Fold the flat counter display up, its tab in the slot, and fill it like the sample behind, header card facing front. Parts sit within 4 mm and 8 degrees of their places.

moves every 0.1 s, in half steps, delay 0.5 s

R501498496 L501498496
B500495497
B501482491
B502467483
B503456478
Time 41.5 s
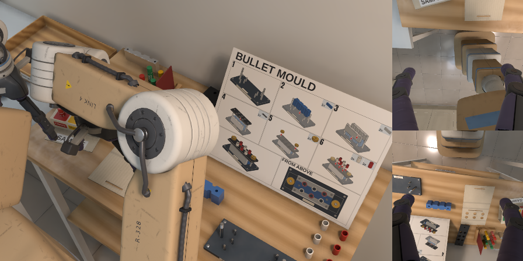C551 R456677383500600500413500549126t500426646i500574647e492602338 L408680410500600500587500451126t500575646i500426647e352603409

B503455477
B503460480
B502475487
hold
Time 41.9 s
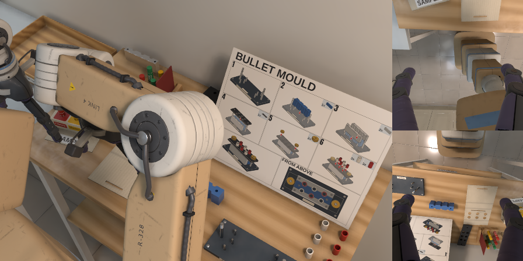C551 R463677379501600499414501551126t500426646i500574647e500602333 L416680407501600499586499449126t500575646i500426647e362603407

hold
hold
hold
hold
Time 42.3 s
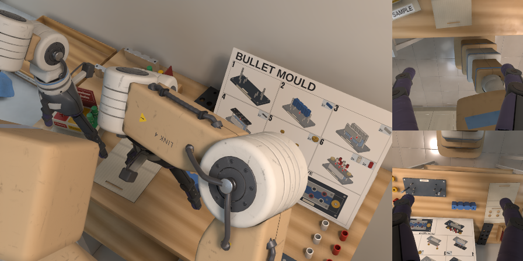C551 R483677368499600500417499556126t500426646i500574647e512602323 L437679399499600500583501444126t500575646i500426647e379603404

hold
hold
hold
R500500497 L500500497
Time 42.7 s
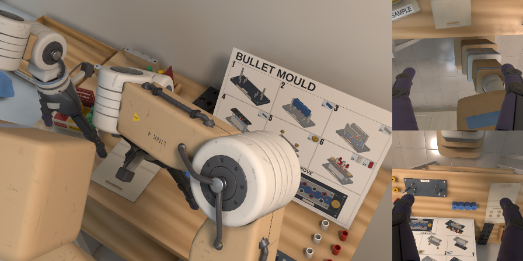C551 R481677369500600499417501556126t500426646i500574647e514602321 L436680400500600499583499444126t500575646i500426647e381603404

R503512497e510528516 L501512496e512530520
R503530497e516556528 L501528496e516560534
R501544498e516572531 L501544498e518576538
R500548497e513568526 L501548498e517572530
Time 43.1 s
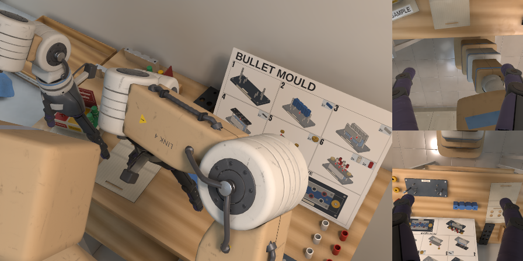C551 R482677368500600500417500556126t500426646i500574647e514602321 L437680399500600499583500444126t500575646i500426647e381603403

R499546494e507556514 L500546497e510558516
R499540494e502544504 L499540494e506546505
R499536494e499540502 L499536494e504542501
R501524496e494534498 L499524494e503534497
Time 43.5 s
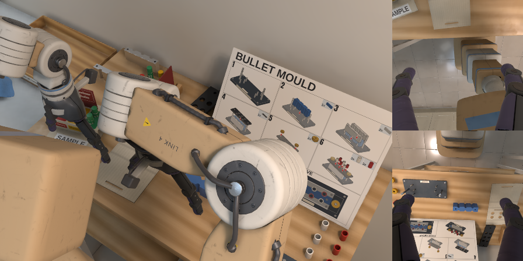C551 R483682368500600500417500556126t500426646i500574647e516607324 L437684399500600499583500444126t500575646i500426647e382609407

R500510497e494518498 Le501518496
R500500497
hold
hold
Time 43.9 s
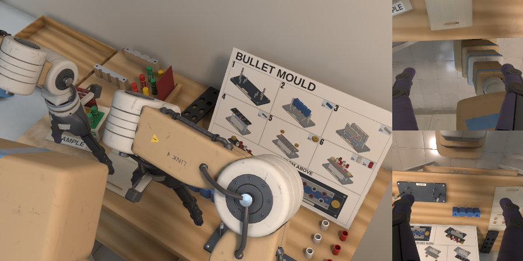C551 R483693368500600500417500556126t500426646i500574647e518622327 L437696399500600500583500444126t500575646i500426647e384625411

hold
hold
hold
hold
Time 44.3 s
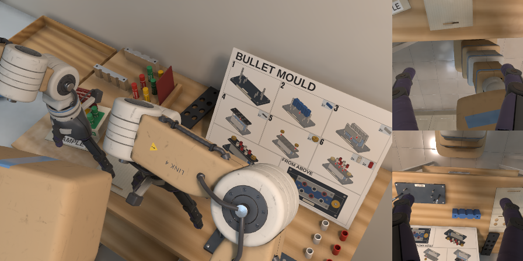C551 R482694368500600500417500556126t500426646i500574647e517624327 L437697399500600500583500444126t500575646i500426647e384627411

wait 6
R499498502505486497500t500507500i500493500e494492492 L504498501500484500500t500493500i500507500e501492493
R495502509514472493500t500512500i500488500e490484484 L508500509500466500500t500488500i500512500e498484483
R490512515520460491500t500511500i500489500e491482480 L510504513500450500500t500488500i500512500e499480479
R487522523525450492500t500509499i500490499e500490487 L511510514500440500500t500491500i500511500e502480478
R486534533528444492500t500507500i500489500 L516516518501434498500t500493500i500511500e510488488
R485542537529446496500t500506500i500489500 L518520522501434498500t500495500i500511500e516502503
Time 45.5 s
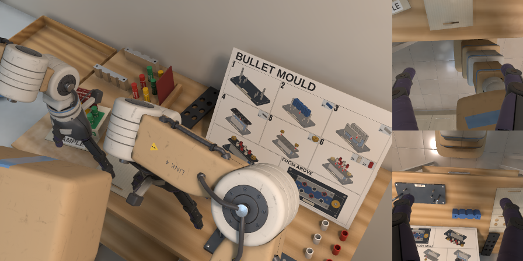C551 R482694369501600501415500553126t500427646i500572647e517623326 L437697399500600499585500448126t500573646i500427647e384626410

R482550544528446500500t500506500i500488500e535536526 L518524528500436500500t500495500i500511500e522506505
R482556547530444501500t500506500i500489500 L522526531500436500500t500494500i500511499e524510509
R482560550530444504500t500507500i500489500 L523530532503434500500t500493499i500511494e527518517
R482562550529446508500t500507500i500488500 L522534533503434500500t500492500i500512490e529524521
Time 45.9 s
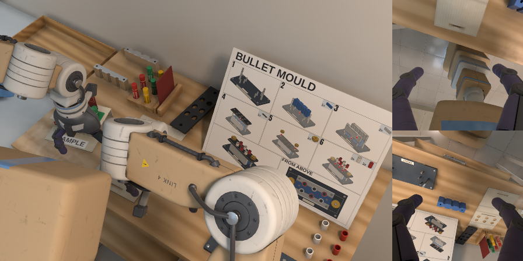C551 R480698374504599516403500525104t500439646i500560647e516621323 L439699403500600499598500482104t500561646i500441647e384623406

R481566552530444511500t500508500i500488500 L525536536501434498500t500492499i500513485
R482566550528444513500t500508500i500488500 L526538537501434498500t500492496i500511488
R486562545526444516500t500508500i500488500 L527540540500434500500t500492493i500510493
R489560542526444519500t500508500i500488500 L527542540500434500500t500492491i500509498
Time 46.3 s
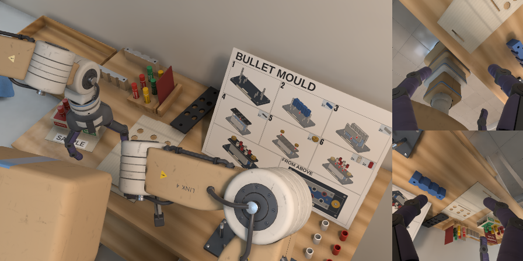C551 R476710385494593537401500484083t500447646i500546647e522627328 L444705410500600499595500531083t500554646i500454646e388624407

R492552538522448521500t500511500i500487500 L526542537503436500500t500488488i500505500
R493546531519450521500t500512500i500487500 L526542537503434500500t500489490i500504500
R495538522516462515500t500512500i500494500 L525542539501434498500t500491494
R497530513510476510500t500512500i500494500 L524544540501434498500t500494498
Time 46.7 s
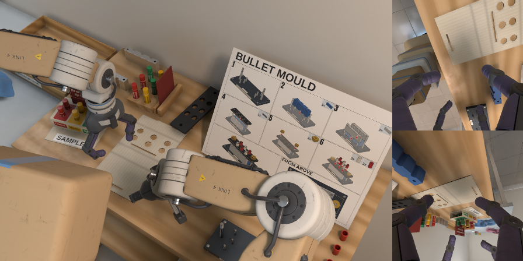C551 R471724396469583546417499445060t500456646i500533647e533642334 L449714418500600500568500573057t500543644i500470632e394630412

R499514504503490505500t500513500 L524540537503434500500t500495500
R500502500t500507500 L523540535503434500500t500506503i500503499
R500498497t500506498i500488496 L523538532501434498500t500498500i500500499
Rt500504500i500499500 L522538531501434498500i500499500
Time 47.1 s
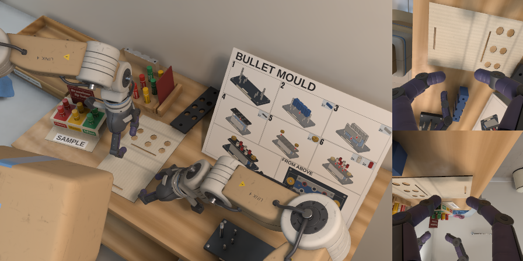C551 R468735404441570540443499418034t500469646i500519647e543662336 L455724428500600500525500597038t500530631i500476631e402638417

Rt500506498i500492497 L518536528501434498500i500499500
Rt500502501i500504502 L515530525501436498500
Ri500504501 L515528523500436500500
L513526519500442500500
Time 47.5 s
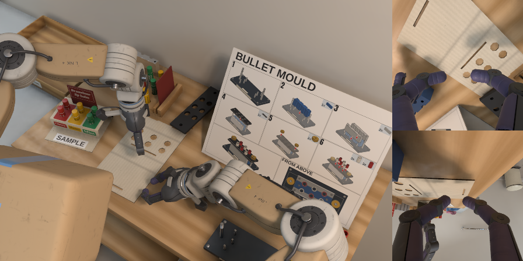C551 R468738406436567538449500414015t500482646i500514647e544669337 L461735437500600500470500595035t500529632i500478630e411650419

L510524513503456500500
Ri500501500 L506520508503472500500
L502510504501486498500
hold
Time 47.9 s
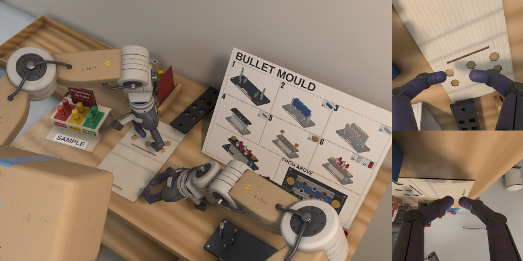C551 R468738406436567538449500414009t500486646i500511646e544669337 L465742444500600499428500570031t500524630i500477630e418658419

L498498496
hold
hold
hold
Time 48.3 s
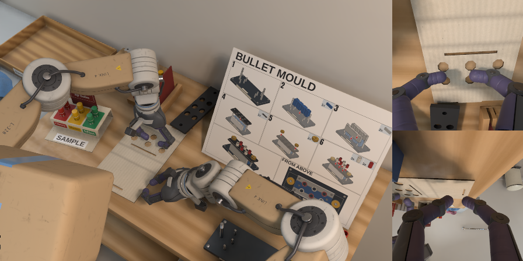C551 R468738406436567538449500414013t500485646i500514647e544669337 L467747446500600500414500551031t500524630i500477630e422663418

R500496497 L497496495
R499496494 L496494492
hold
R500496497
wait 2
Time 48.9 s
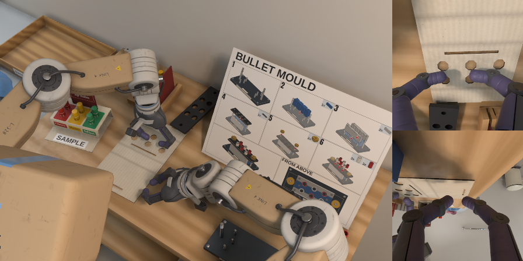C551 R468738406436567538449500414013t500485646i500514647e544669337 L467747447500600500414500550031t500524630i500477630e421663419

L497510495
L497520495
L498522496
L498518496
L498516496e508508496
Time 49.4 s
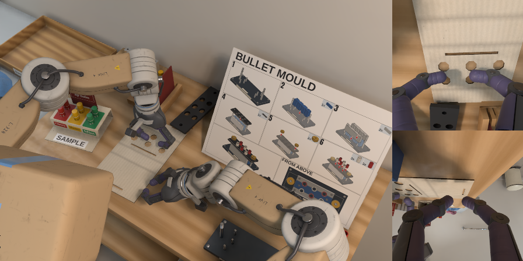C551 R468738405436567538449500414013t500485646i500514647e544668337 L467747446500600500414500550031t500524630i500477630e421663419

L498514496
hold
hold
hold
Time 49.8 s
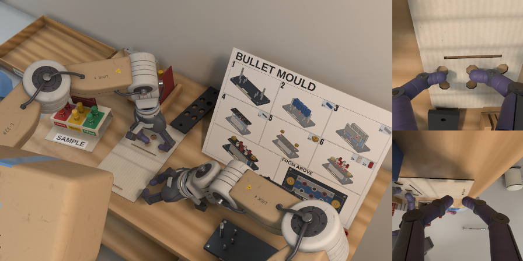C551 R468738405436567538449500414013t500485646i500514647e544668337 L467750446500600500414500550031t500524630i500477630e421665419

Lt500497500i500505500
hold
Lt500497501
Lt500500501i500501501
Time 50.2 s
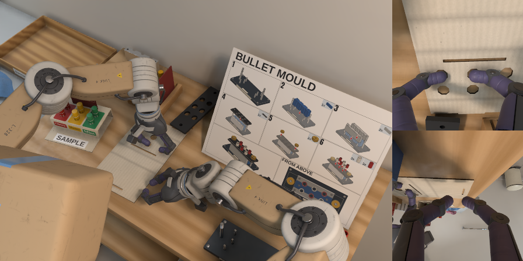C551 R468738405436567538449500414013t500485646i500514647e544668337 L467753446500600500414500550030t500524629i500477630e421666419

Lt500498499i500505498
Lt500494497i500511495
Lt500491495i500515492
L495502496t500491496
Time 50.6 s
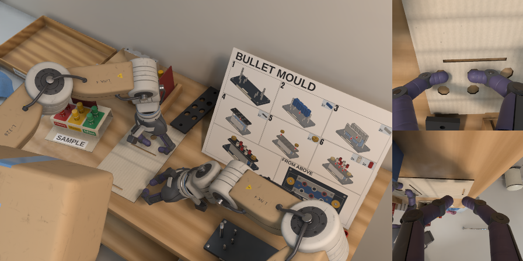C551 R468738405436567538449500414013t500485646i500514647e544668337 L467753446500600500414500550025t500522629i500481630e422666419

Lt500490495i500516492
Lt500490496
L496498492
L497494487
L499492479
L500494472
L501496470
L503496471
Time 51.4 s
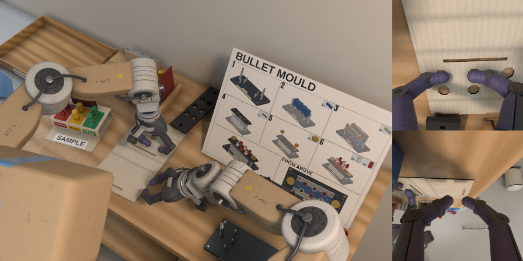C551 R468738405436567538449500414013t500485646i500514647e544668337 L467753446500600500414500551024t500521629i500481630e421666419

L501496477t500493496i500511495
Lt500496497i500507497
hold
hold
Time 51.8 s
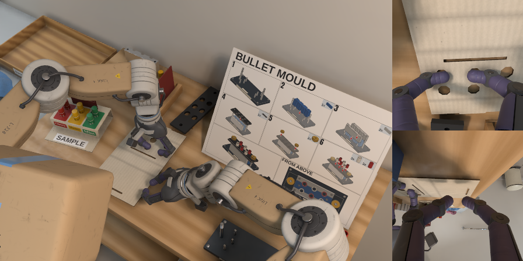C551 R468738405436567538449500414013t500485646i500514647e544668337 L467753442500600500414500550024t500521630i500481630e419665420

Lt500495498
R497500497
R492510501
R488520505500498500500
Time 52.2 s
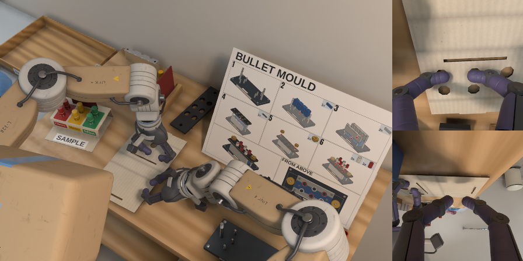C551 R468738405436567538449500414013t500485646i500514647e544668337 L467752438500600500414500550024t500521630i500481630e419665420

R486524507e485516516
R485526506e480516515
R488524505
R490522502
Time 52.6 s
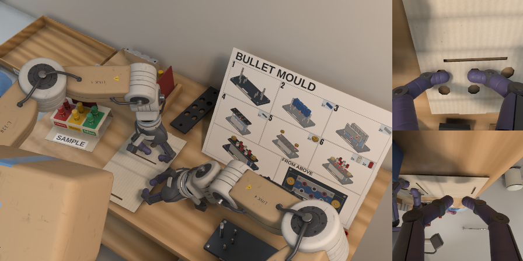C551 R468738405436567538449500414013t500485646i500514647e544669337 L467752438500600500414500550024t500521630i500481630e419665420

R494520501
R497518497
R498518499
R500520497500498500500
